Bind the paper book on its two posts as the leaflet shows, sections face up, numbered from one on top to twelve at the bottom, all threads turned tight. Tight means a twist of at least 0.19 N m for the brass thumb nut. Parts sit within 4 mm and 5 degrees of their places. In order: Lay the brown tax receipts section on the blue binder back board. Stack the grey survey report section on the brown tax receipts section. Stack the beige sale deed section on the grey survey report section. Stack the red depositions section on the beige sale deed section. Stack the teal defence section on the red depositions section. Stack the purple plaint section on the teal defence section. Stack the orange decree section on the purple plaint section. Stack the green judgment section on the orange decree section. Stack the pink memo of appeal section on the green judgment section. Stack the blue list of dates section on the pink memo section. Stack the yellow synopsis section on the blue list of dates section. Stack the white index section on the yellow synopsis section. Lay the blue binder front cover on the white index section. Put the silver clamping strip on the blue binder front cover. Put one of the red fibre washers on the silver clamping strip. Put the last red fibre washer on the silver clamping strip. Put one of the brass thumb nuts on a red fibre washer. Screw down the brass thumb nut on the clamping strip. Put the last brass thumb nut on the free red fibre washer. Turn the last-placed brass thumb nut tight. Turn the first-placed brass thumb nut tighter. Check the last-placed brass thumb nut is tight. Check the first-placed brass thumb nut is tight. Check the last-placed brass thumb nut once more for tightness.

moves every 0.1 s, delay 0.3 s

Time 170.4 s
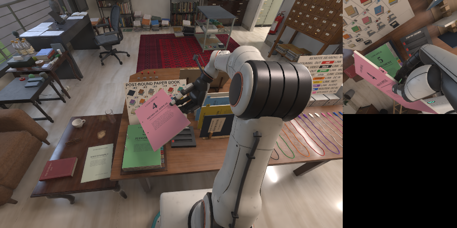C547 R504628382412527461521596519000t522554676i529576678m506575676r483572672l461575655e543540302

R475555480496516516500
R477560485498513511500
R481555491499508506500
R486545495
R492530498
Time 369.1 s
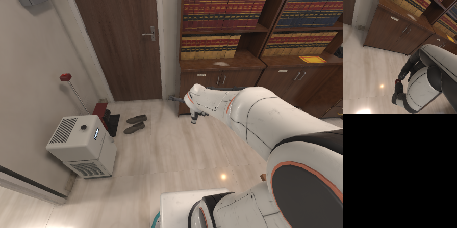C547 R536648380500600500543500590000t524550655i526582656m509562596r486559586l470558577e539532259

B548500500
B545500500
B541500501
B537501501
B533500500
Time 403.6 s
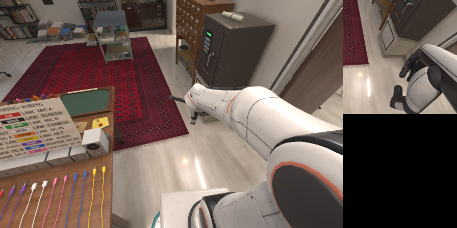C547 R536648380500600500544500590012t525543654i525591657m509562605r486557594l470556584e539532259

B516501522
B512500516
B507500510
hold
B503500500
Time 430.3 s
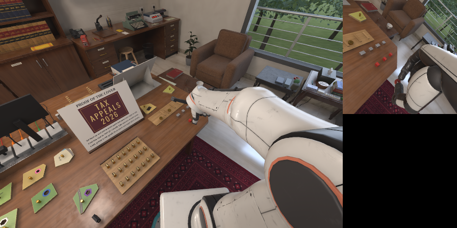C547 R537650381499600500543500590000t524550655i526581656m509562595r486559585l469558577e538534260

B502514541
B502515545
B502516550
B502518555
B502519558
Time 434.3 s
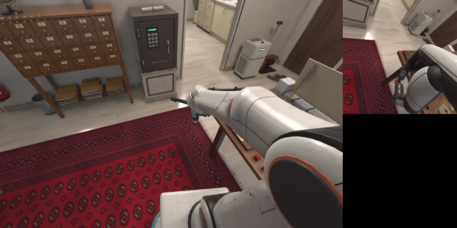C547 R538649381500600500543500590000t524550655i526581656m509562595r486559585l469558577e539534261

B502510529
B501509525
B501507521
B501505517
B500503511
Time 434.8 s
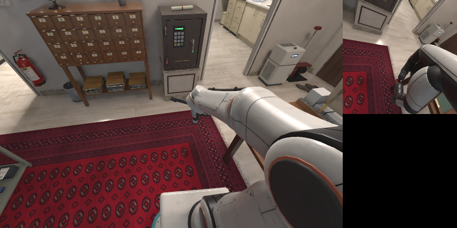C547 R538650381500600500544500590000t524550655i526581656m509562595r486559585l469558577e539534260

B500502506
hold
hold
hold
hold
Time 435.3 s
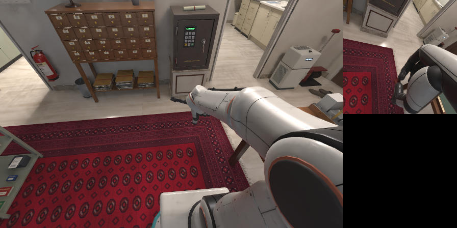C547 R537649381500600500544500590000t524550655i526581656m509562595r486559585l469558577e539534260

B502500500
B507500500
B514500500
B520499501
B526499501
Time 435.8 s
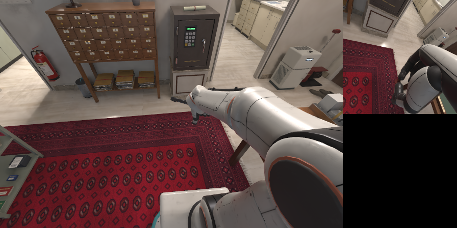C547 R537649381500600500543500590000t524550655i526581656m509562595r486559585l469558577e539534260

B532499500
B537499500
B542498501
B547498501
B552498501
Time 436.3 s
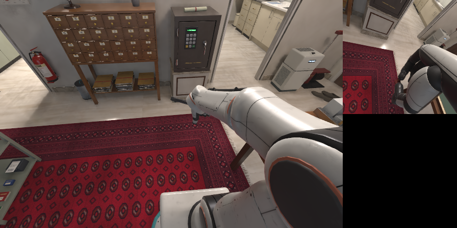C547 R537649381500600500543500590000t524550655i526581656m509562595r486559585l469558577e539534258

B556499501
B559498501
B563498501
B566498501
B568498501
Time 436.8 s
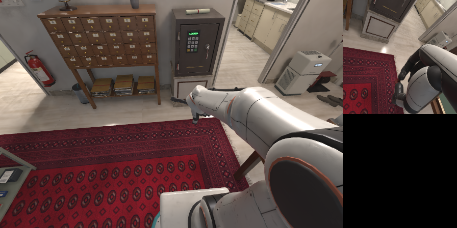C547 R537649381500600500543500590000t524550655i526581656m509562595r486559585l469558577e539534257

B569498501
B571498501
B574498501
B573497502
B572497502
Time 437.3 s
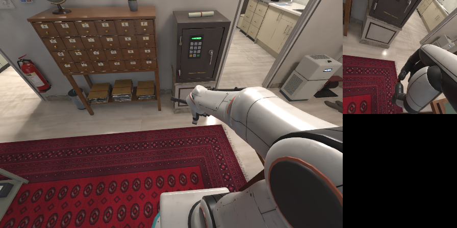C547 R538650380500600500543500590000t524550655i526581656m509562595r486559585l469558577e539534255

B571498501
B570498501
B568498501
B565498501
B562498501
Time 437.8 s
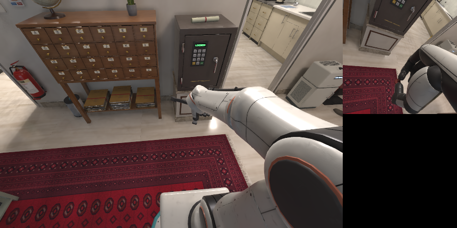C547 R537650380500600500543500590000t524550655i526581656m509562595r486559585l469558577e539534256

B560498501
B556498501
B552498501
B547498501
B543499501
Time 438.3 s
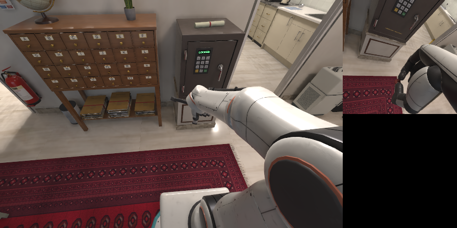C547 R537650380500600500543500590000t524550655i526581656m509562595r486559585l469558577e539534257

B538499500
B532499500
B526499501
B520499501
B514499500
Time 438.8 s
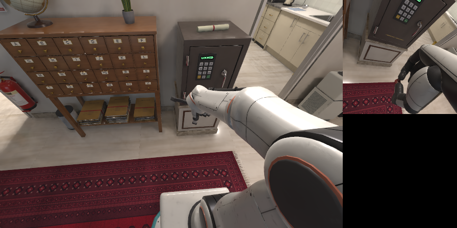C547 R538650380500600500544500590000t524550655i526581656m509562595r486559585l469558577e539534258

B508500500
B503500499
B503500495
B508500489
B513500482
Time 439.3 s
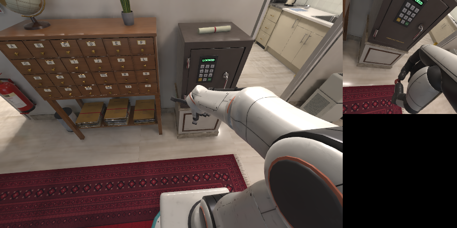C547 R537650380500600500543500590000t524550655i526581656m509562595r486559585l469558577e539534260

B518500475
B522499469
B527499462
B531499457
B535499451
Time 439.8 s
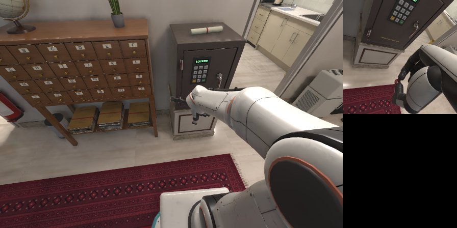C547 R537649381500600500543500590000t524550655i526581656m509562595r486559585l469558577e539534259

B539498445
B542497441
B546497435
B549497432
B552497428
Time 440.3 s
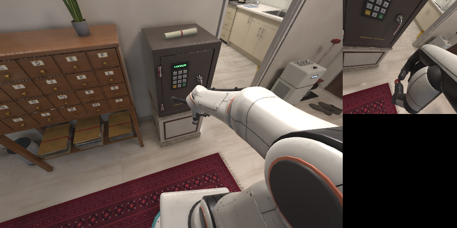C547 R538649381500600500544500590000t524550655i526581656m509562595r486559585l469558577e539534258

B553496425
B555496421
B557496420
B558496419
B559495418
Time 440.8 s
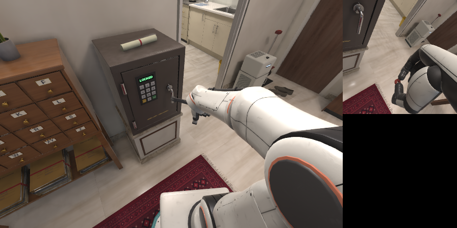C547 R538649381500600500543500590000t524550655i526581656m509562595r486559585l469558577e539534257

B559495417
B560495416
B559496417
B558496417
B556496420
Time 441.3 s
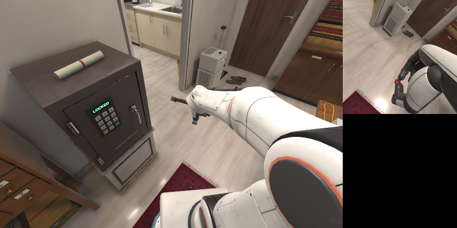C547 R538650380500600500543500590000t524550655i526581656m509562595r486559585l469558577e539534257

B556496421
B554496424
B552496428
B548497432
B545497436
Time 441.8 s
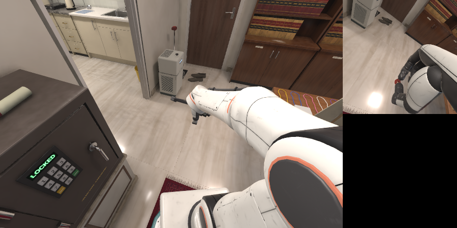C547 R538650381499600500543500590000t524550655i526581656m509562595r486559585l469558577e539534257

B542498441
B539498445
B535498450
B531499456
B527499462
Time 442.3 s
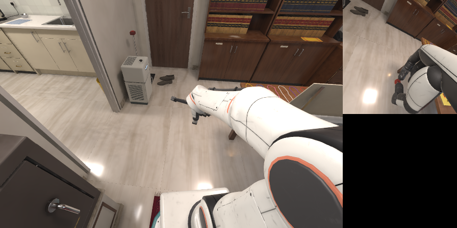C547 R537650380499600500543500590000t524550655i526581656m509562595r486559585l469558577e539534258

B523499468
B518500475
B513500481
B509500488
B504500494
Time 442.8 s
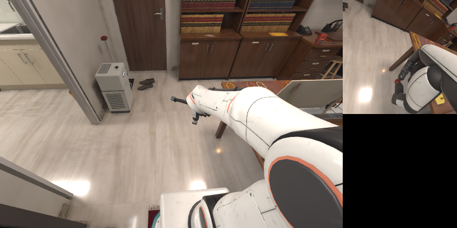C547 R537650380499600500543500590000t524550655i526581656m509562595r486559585l469558577e539534259

B502500499
B505500500
B509500500
B514500500
B518500501
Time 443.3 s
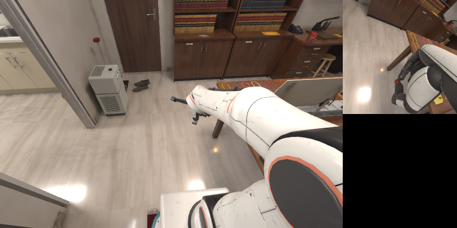C547 R537649381499600500543500590000t524550655i526581656m509562595r486559585l469558577e539534260

B522500501
B526500500
B530500500
B533500500
B537500500
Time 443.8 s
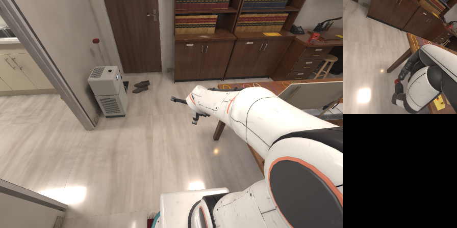C547 R537649381500600500544500590000t524550655i526581656m509562595r486559585l469558577e539534259

B541500501
B545500500
B546500500
B550500501
B554500501
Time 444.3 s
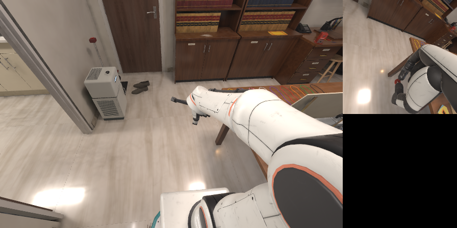C548 R538651376500600499544501590000t524550655i526581656m509562596r486559585l469558577e540533248

B558500500
B560500500
B562500501
B565500501
B567500500
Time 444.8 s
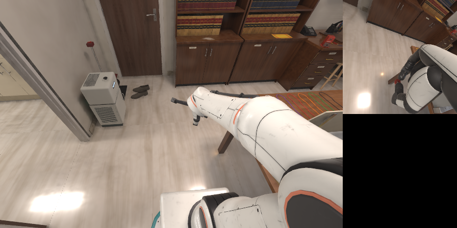C548 R538649374500600500544500590000t524550655i526581656m509562596r486559585l469558577e540533244

B568500500
B570500501
B571500501
B573500500
B574500500
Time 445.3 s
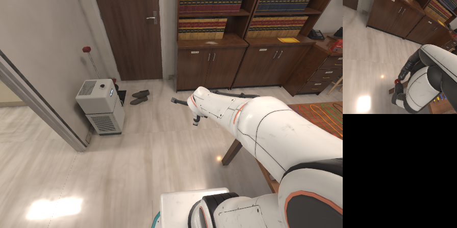C548 R538649374500600500544500590000t524550655i526581656m509562596r486559585l469558577e540533243

B572500500
B575500501
B576500501
B576500500
B575500500
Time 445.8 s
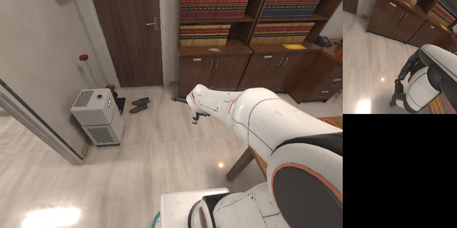C547 R537649380500600500543500590000t524550655i526581656m509562596r486559585l469558577e539532255

B573500501
B573500501
B571500500
B572500500
B569500501
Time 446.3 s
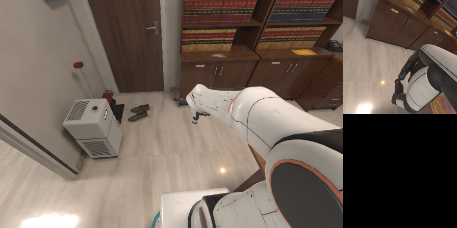C547 R537649380500600500544500590000t524550655i526581656m509562596r486559585l469558577e539532256

B569500501
B566500500
B564500500
B562500501
B558500501
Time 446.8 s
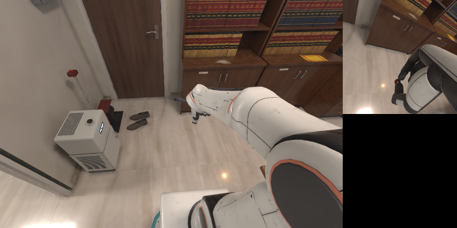C547 R537649380500600500544500590000t524550655i526581656m509562596r486559585l469558577e539532256

B556500500
B554500500
B551501500
B548501501
B544500501
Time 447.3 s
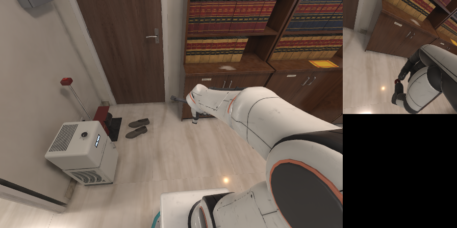C547 R537648380500600500544500590000t524550655i526581656m509562596r486559585l469558577e539532257

B540499500
B538500500
B534500500
B530500500
B525500500
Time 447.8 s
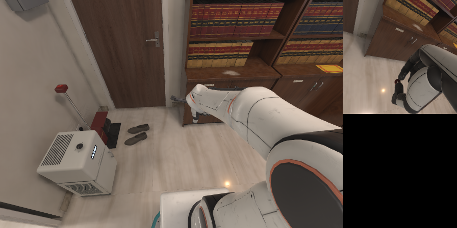C547 R537648381500600500544500590000t524550655i526581656m509562596r486559585l469558577e539532257

B521500500
B518500500
B514500500
B509500500
B505500500
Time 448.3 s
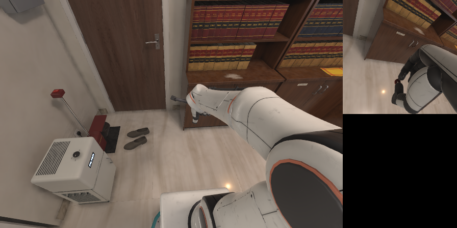C547 R537648381500600500544500590000t524550655i526581656m509562596r486559585l469558577e539532259

B503500499
B504500495
B508500488
B514500481
B520500474
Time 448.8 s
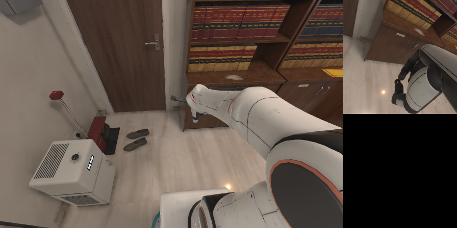C547 R537648381500600500544500590000t524550655i526581656m509562596r486559585l469558577e539532260

B525499468
B529499462
B533499455
B537498449
B541497444
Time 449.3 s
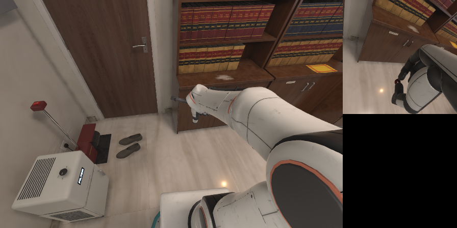C547 R538648381500600500544500590000t524550655i526581656m509562596r486559585l469558577e539532258

B545497439
B548497435
B552497430
B554497427
B557496423
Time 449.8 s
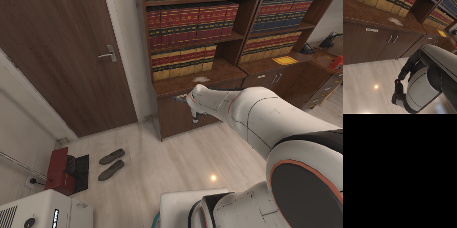C547 R537648381500600500544500590000t524550655i526581656m509562596r486559585l469558577e539532257

B558496422
B559496420
B560495418
B561495417
B562495416
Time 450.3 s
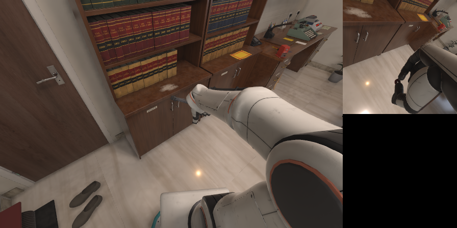C547 R538648381500600500543500590000t524550655i526581656m509562596r486559585l469558577e539532256

B561496418
B562495417
B561495418
B559495420
B556496424
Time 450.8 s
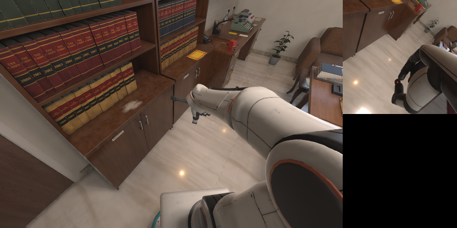C547 R538648381500600500543500590000t524550655i526581656m509562596r486559585l469558577e539532256

B554497426
B551497430
B549497433
B546497437
B543498442
